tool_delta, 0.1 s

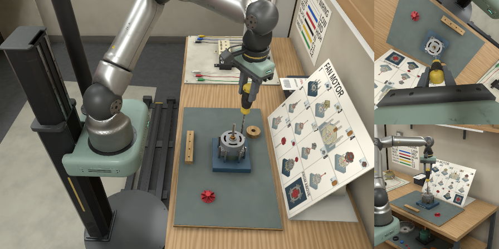R 161 544 688, -3 100 0, -55 -2 84, 31. Base. Camera 802, -1 69 72, 100 2 0

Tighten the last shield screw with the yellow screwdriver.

R500499502500501502491 B500500500
